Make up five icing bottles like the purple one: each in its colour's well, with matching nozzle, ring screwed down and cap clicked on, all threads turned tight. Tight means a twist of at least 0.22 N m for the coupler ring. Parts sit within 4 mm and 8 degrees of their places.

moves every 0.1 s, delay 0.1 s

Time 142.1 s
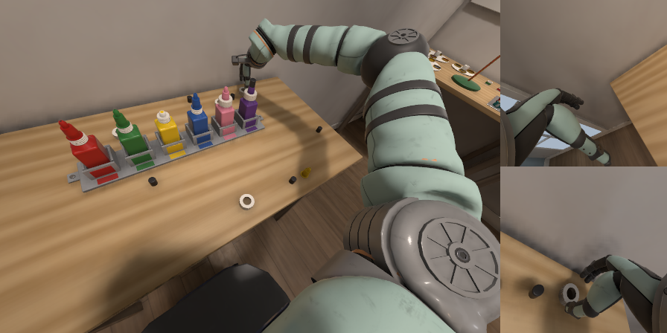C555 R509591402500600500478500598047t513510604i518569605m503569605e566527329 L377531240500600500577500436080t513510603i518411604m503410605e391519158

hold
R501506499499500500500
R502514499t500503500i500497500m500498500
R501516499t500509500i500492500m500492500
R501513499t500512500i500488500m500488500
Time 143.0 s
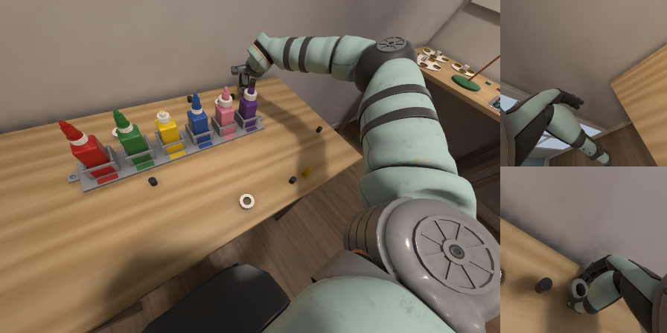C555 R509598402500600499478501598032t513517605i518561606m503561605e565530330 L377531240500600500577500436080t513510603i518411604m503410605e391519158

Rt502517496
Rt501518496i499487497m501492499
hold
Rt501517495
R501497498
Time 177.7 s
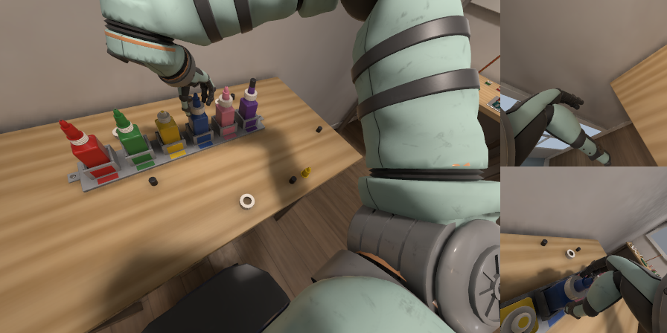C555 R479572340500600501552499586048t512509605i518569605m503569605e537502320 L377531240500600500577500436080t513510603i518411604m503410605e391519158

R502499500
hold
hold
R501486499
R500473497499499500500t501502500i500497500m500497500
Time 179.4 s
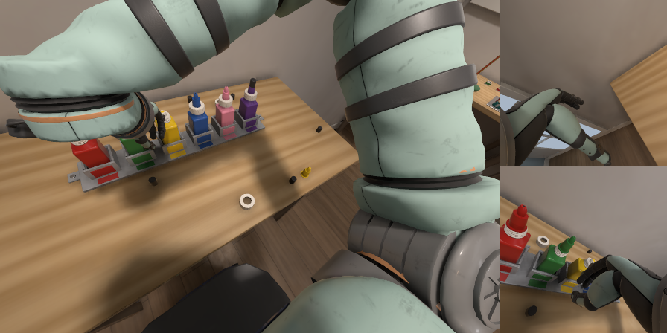C555 R461575308501600501494499600015t514528603i518554604m504557605e523500314 L377531240500600500577500436080t513510603i518411604m503410605e391519158

R493531484499491501500m500501500
R497522492499496501500
R500511497500498501500
R501503499
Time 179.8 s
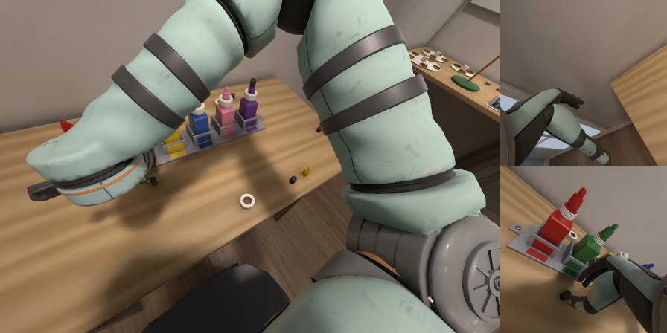C555 R457590300500600500479500598028t513519604i518560605m503559606e515509315 L377531241500600500577500436080t513510603i518411604m503410605e391519158

R501499500500500500500
hold
R502499500
R502506500
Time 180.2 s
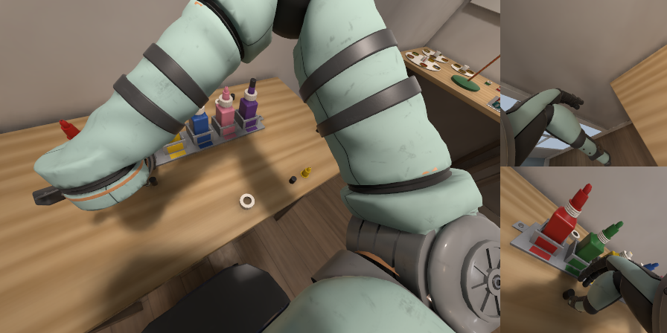C555 R457590300500600500479500598028t513519604i518560605m503559606e514509315 L377531241500600500577500436080t513510603i518411604m503410605e391519158

R502513499t500502500i500497500m500497500e494515504
R502515499t500504500i500495500m500494500e494514504
R502513500e495511502
R501506500t500504500i500495500m500494500
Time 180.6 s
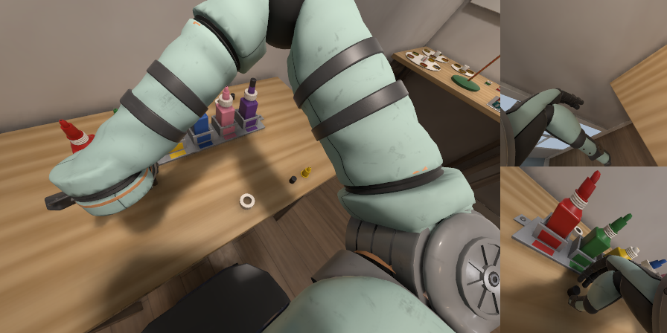C555 R457595300500600500479500598024t513520604i518557605m504557606e513513316 L377531240500600500577500436080t513510603i518411604m503410605e391519158

Rt500503500i500495500m500494499
Rt500503501i500495500m500494500
Rt500503500i500495500m500495500
Rt500504500i500495500m500495500
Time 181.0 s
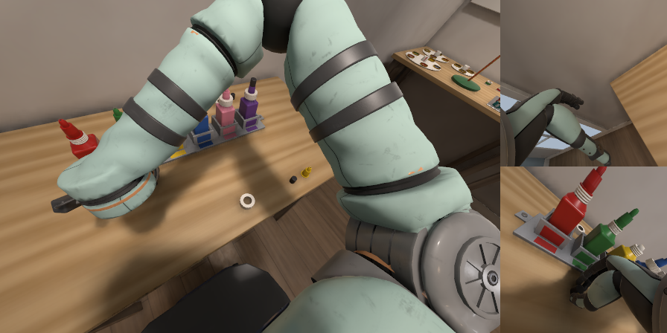C555 R457597300500600500479500598013t513524605i518551605m503549605e512514316 L377530240500600500577500436080t513510603i518411604m503410605e391519158

Rt499500500m500499500
Rt500505499i500498499m500499499
hold
R502498500
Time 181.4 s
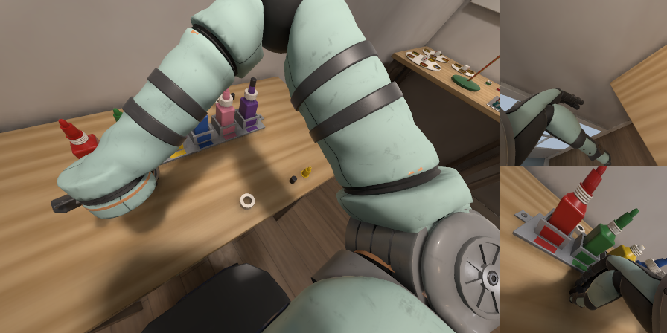C555 R457597300500600500479500598011t513524605i518548606m503548606e512514316 L377530240500600500577500436080t513510603i518411604m503410605e391519158

R503489502
R504477505
R507468512
R511462519
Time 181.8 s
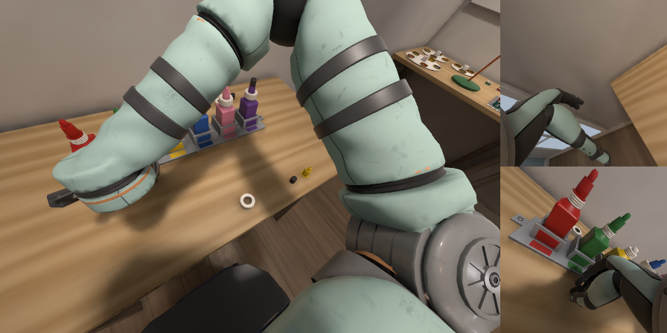C555 R458592301500600500479500598011t513525605i518549605m503548606e515511316 L377530240500600500577500436080t513510603i518411604m503410605e391519158

R514460524
R515461527
R516462529
R517464530
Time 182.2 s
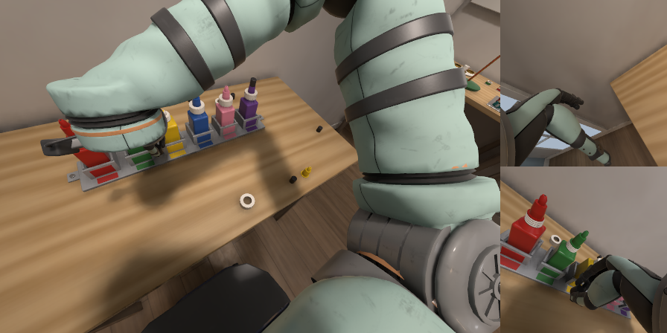C555 R464574313500600499479500598011t513525605i518549605m503548606e535500318 L377530240500600500576500436080t513510603i518411604m503410605e391519158

R517465531
R517466532
R518469533
R519473533
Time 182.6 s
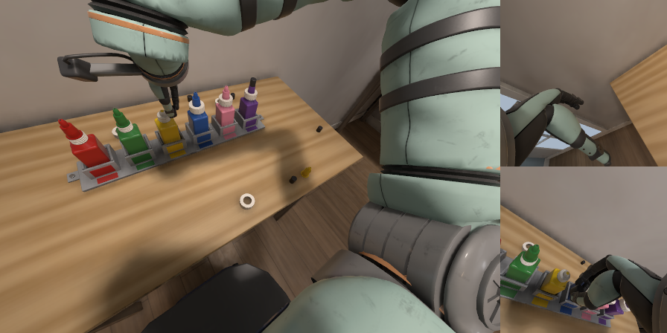C555 R470560325500600499479501598011t513525605i518549605m503548606e547497318 L377530240500600500577500436080t513510603i518411604m503410605e391519158

R517482529
R514494524
R509505516
R505511508
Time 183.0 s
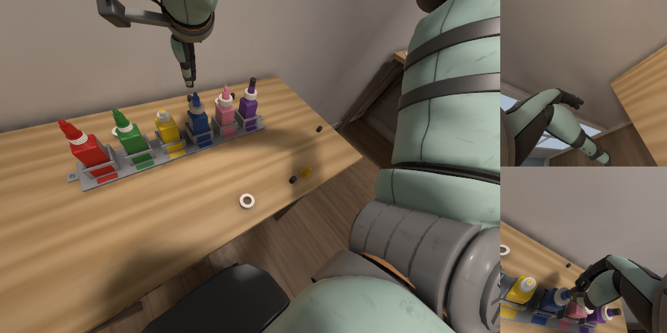C555 R477554339500600499479501598011t513525605i518549605m503548606e557498318 L377530240500600500577500436080t513510603i518411604m503410605e391519158

R502508502
hold
hold
R501499499500499500500
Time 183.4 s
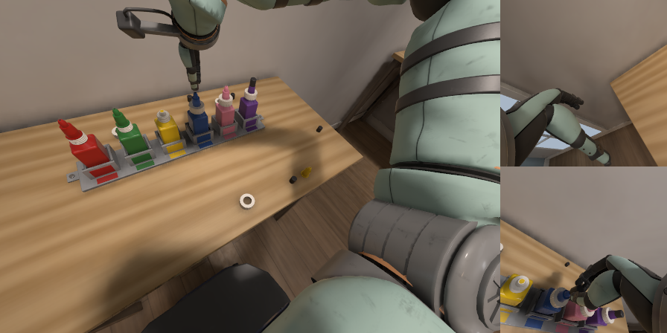C555 R478557340500600500479500598011t513525605i518549605m503548606e558499319 L377530240500600500577500436080t513510603i518411604m503410605e391519158

hold
hold
R501502499
R500505499501501500500
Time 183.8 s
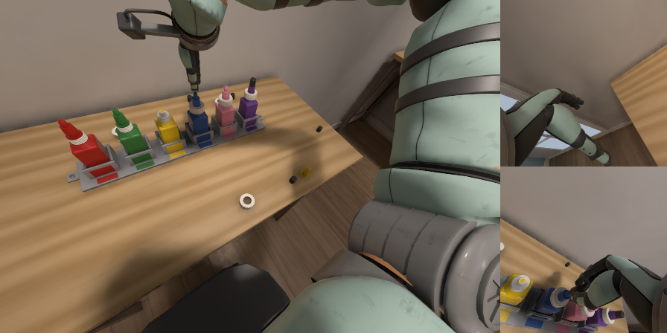C555 R478557340500600500478500598011t513525605i518549605m503548606e558500319 L377530240500600500577500436080t513510603i518411604m503410605e391519158

R500506500
R501506500
R502507499
R502506499
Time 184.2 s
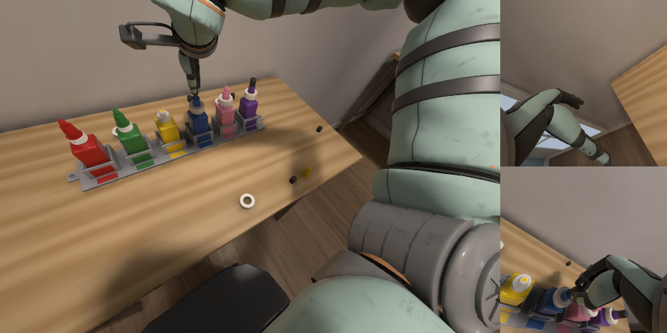C555 R478560340500600500479500598011t513525605i518549605m503548606e557500320 L377530240500600500577500436080t513510603i518411604m503410605e391519158

R501503500
hold
hold
hold
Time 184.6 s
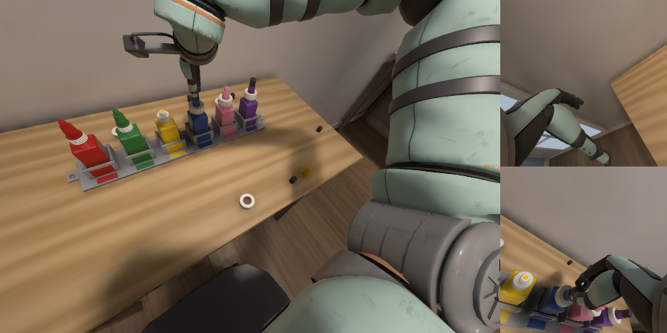C555 R478562340500600500479500598011t513526605i518549605m503548605e556501320 L377530240500600500577500436080t513510603i518411604m503410605e391519158

hold
Rt501503499
Rt500501500i500499500m500499500
Rt500499500i500501500m500501500
Rt500499500i500502500m500502500
Rt500498500i500502500m500502500
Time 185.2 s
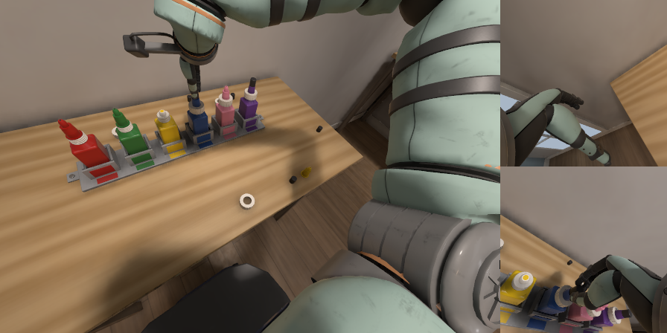C555 R478562340500600500479500598012t513524605i518550606m503549606e556501320 L377530240500600500577500436080t513510603i518411604m503410605e391519158

Rt500497500i500503500m500503500
Ri500503500m500503500
Rt500499500i500503500m500504500
Rt500501500m500504500
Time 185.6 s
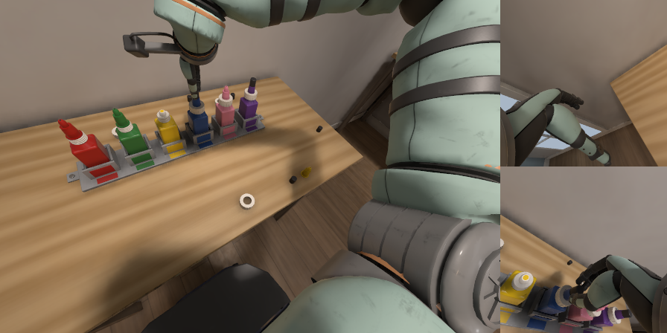C555 R478562340500600500479500598018t513522605i518553606m503552606e556501320 L377530240500600500577500436080t513510603i518411604m503410605e391519158

hold
R501498499t500499500i500502500m500503500
R501494499i500503500m500503500
R502489499499500501500
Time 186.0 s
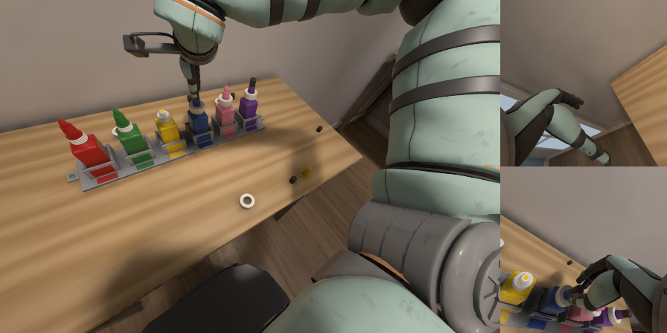C555 R477562340500600500479500598021t513522605i518556606m503556606e556501320 L377530240500600500577500436080t513510603i518411604m503410605e391519158

R502489500
R501491502
R500493505
R500495507
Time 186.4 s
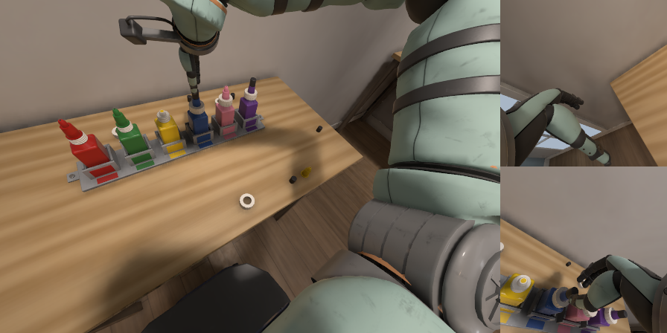C555 R477558341499600499479500598024t513521605i518558606m503558606e557500319 L377530240500600500577500436080t513510603i518411604m503410605e391519158

R500499508
R501501508
R501501505
hold
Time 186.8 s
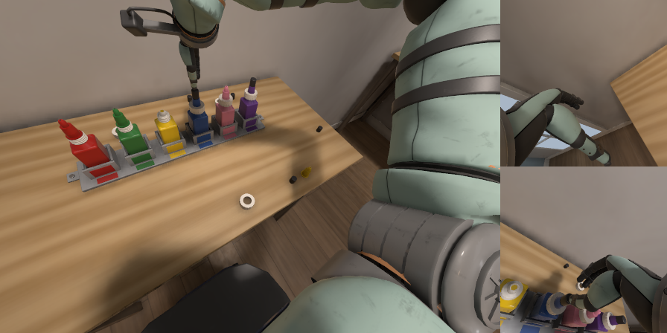C555 R477558344500600499479501598024t513521605i518558606m503558606e557501320 L377530240500600500577500436080t513510603i518411604m503410605e391519158

hold
hold
hold
R501501499
R502503500501500500500
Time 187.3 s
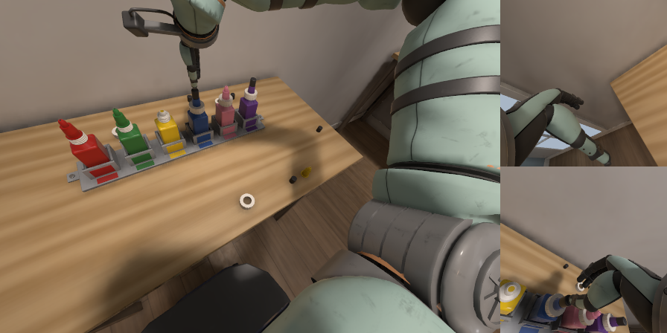C555 R477558345499600499479500598024t513521605i518558606m503558606e557501320 L377530240500600500577500436080t513510603i518411604m503410605e391519158

R502504501
R503505502
R503507503
R502509504
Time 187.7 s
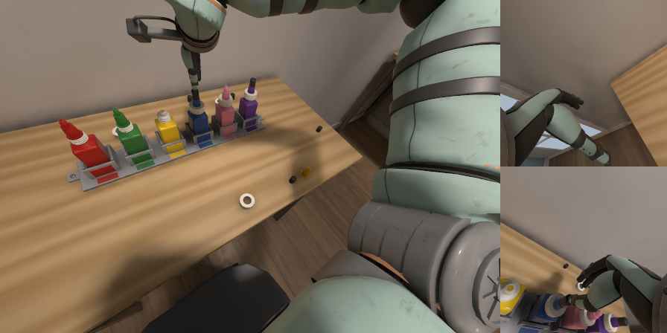C555 R477560346499600500479500598025t514520605i518558606m503558606e557502321 L377530240500600500577500436080t513510603i518411604m503410605e391519159

R502510505500500499500
R502511505
R502512504t498503500
hold
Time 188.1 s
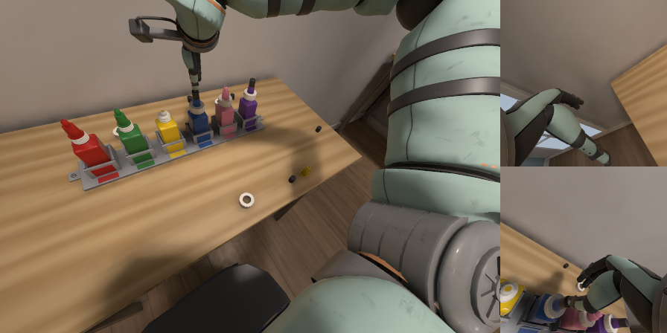C555 R477560347499600499478501598027t514518605i518558606m503558606e556503322 L377531241500600500577500436080t513510603i518411604m503410605e390519160

Rt498505499
Rt498506499
R503510503t498504499i499502499m500502499
R505500503i499502500
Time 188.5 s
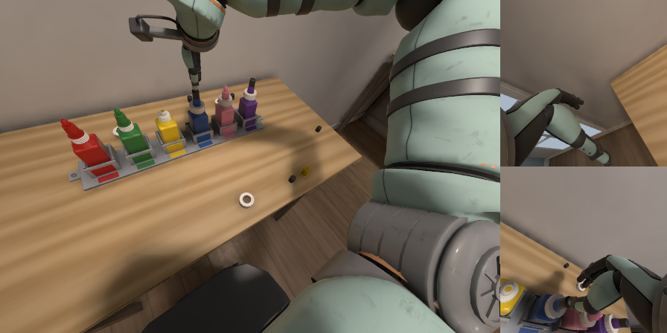C555 R477560347500600498479501598028t513518604i518558605m503558605e557503322 L377531241500600500577500436080t513510603i518411604m503410605e390519160

R509489504t498505500m500501500
R520478504
R532473503t501499500
R543482504
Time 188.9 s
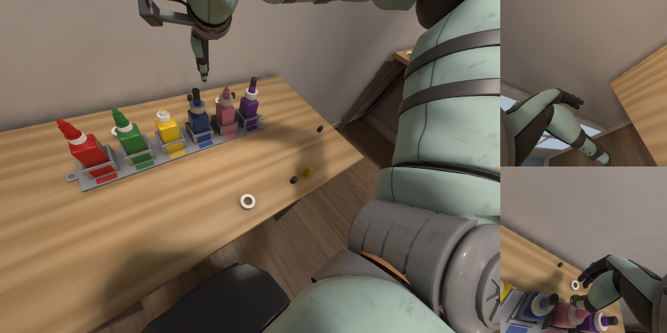C555 R485553348500600500479500598025t511522604i517560606m503559605e566500318 L377530240500600500576500436080t513510603i518411604m503410605e391519157

R550495506
R551505509t501498501
R550510509
R549512508
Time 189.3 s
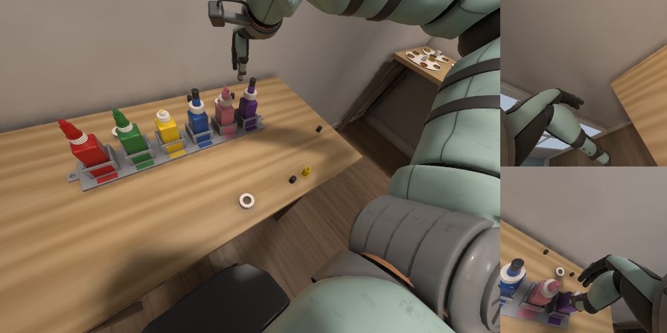C555 R507554352500600500478500598028t513519605i517560606m503559605e586508313 L377530240500600500576500436080t513510603i518411604m503410605e391519158

R549513507
R550513507
R550513508
R549513508
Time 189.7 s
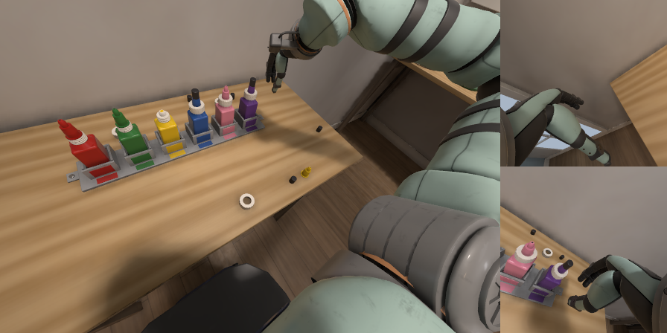C555 R529560355499600500478500598028t513519605i517560606m503559605e604520304 L377530240500600500577500436080t513510603i518411604m503410605e391519158

R548513508
R548513507
R549513507e521524474
R549514507e518523474
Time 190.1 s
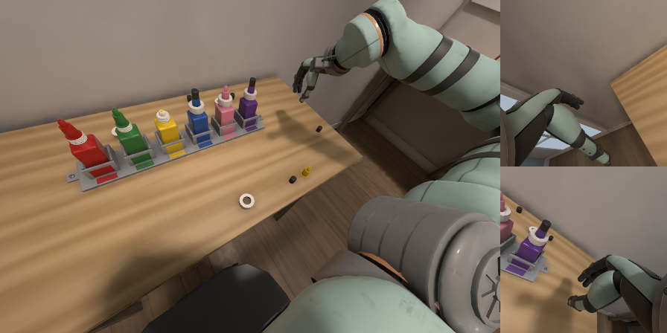C555 R550567359500600500479500598028t513519605i517560606m503559605e616531292 L377530241500600500577500436080t513510603i518411604m503410605e390519158

R547516507e514515475
R545520507e511505476
R542524507e508496479
R536530505e504490485
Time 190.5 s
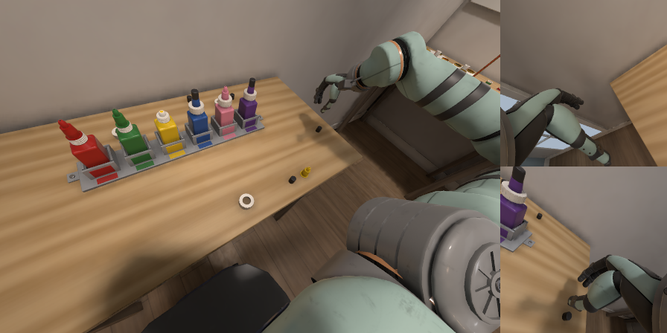C555 R568575362500600500478500598028t513519605i517560606m503559605e620535283 L377530241500600500577500436080t513510603i518411604m503410605e390519158

R528533503e501487492
R517528502e499489499
R508520501e498491503
R502510499e498495504
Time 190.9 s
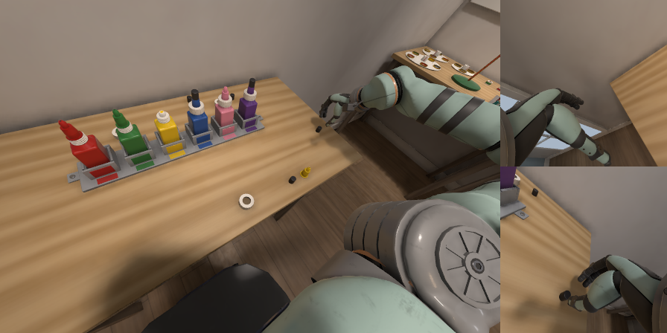C555 R578589364500600500479500598028t513519605i517560606m503559605e621531278 L376531241500600500577500436080t513510603i518411604m503410605e390519158

hold
hold
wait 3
R499498499
hold
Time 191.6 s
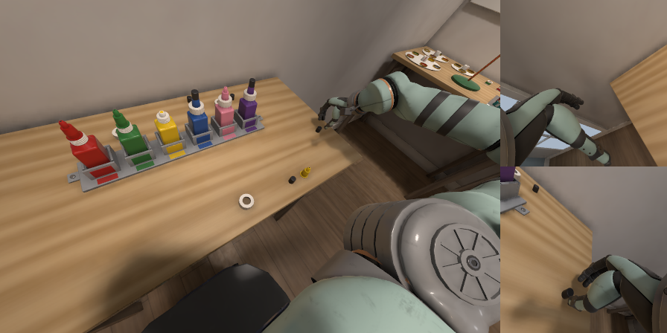C555 R578590364500600500479500598028t513519605i517560606m503559605e621530279 L376531241500600500577500436080t513510603i518411604m503410605e390519158

hold
R500499499
hold
R500500499
R500506499
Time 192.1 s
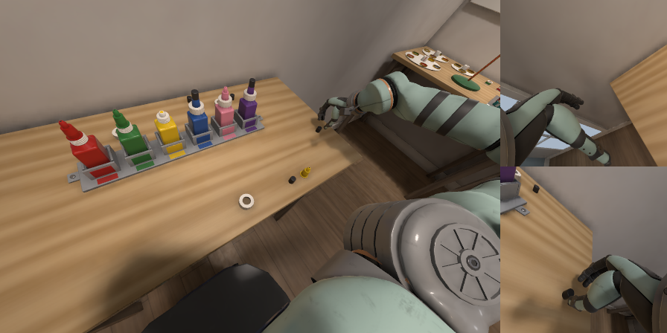C555 R578590364500600500479500598028t513519605i517560606m503559605e621530279 L376531241500600500577500436080t513510603i518411604m503410605e390519158

R500513498500499500500t500505500i500496500m500497500e497493506
R500515498t500507500i500494500m500495500
R501513499i500494500m500495500
R501507499t500506500i500494500m500495500
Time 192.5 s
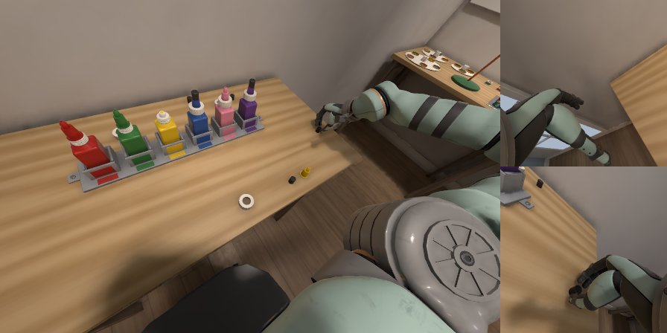C555 R578597364500600500478500597018t513524605i517555606m503555605e620528281 L376531241500600500577500436080t513510603i518411604m503410605e390519158

R500501499t500506500i500494500m500495500
Rt500506500i500494500m500494500
Rt500501499i500498499m500494499
Rt500504499i500496499m500499500
